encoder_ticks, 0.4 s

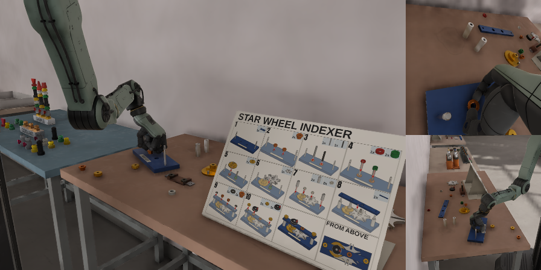R joints -54 16 83 -23 -102 95, 428 364 23, -17 18 -97, 68 -69 -24, 8, tips 22 37 129, 24 73 131, 8 54 76, -13 52 67. Torso joints 776. Base. Camera 7 -821 442, 47 84 -27, 87 -49 -1
1435,2228,2993,1783,891,3134,8,22,37,129,24,73,131,8,54,76,-13,52,67,776,0,0,2048

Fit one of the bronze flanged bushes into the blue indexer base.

1436,2222,3002,1784,887,3131,0,23,47,124,25,66,128,8,54,76,-13,52,67,776,0,0,2048
